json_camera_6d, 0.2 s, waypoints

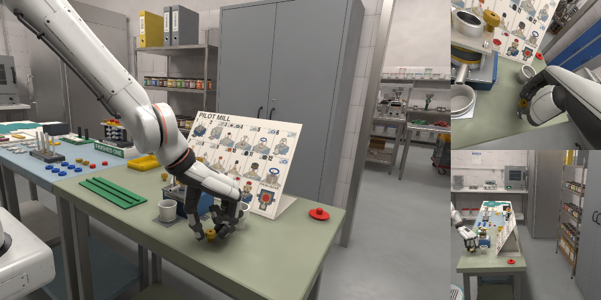R -35 193 619, -4 97 25, 90 -7 43, 30, tips 22 41 177, 34 92 178, 9 92 178, -14 57 94, -30 55 85. Base. Camera 371, 5 -97 -25
{"arm": {"position": [-0.035, 0.193, 0.619], "rotation": [-0.432, -0.244, 0.868, 0.901, -0.069, 0.429], "gripper": 0.030, "thumb": [0.022, 0.041, 0.177], "index": [0.034, 0.092, 0.178], "middle": [0.009, 0.092, 0.178], "ring": [-0.014, 0.057, 0.094], "little": [-0.030, 0.055, 0.085]}, "base": [0.000, 0.000, 0.000]}

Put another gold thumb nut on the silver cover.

{"arm": {"position": [-0.036, 0.193, 0.619], "rotation": [-0.432, -0.243, 0.868, 0.901, -0.072, 0.428], "gripper": 0.030, "thumb": [0.022, 0.041, 0.177], "index": [0.034, 0.092, 0.178], "middle": [0.009, 0.092, 0.178], "ring": [-0.014, 0.057, 0.094], "little": [-0.030, 0.055, 0.085]}, "base": [0.000, 0.000, 0.000]}
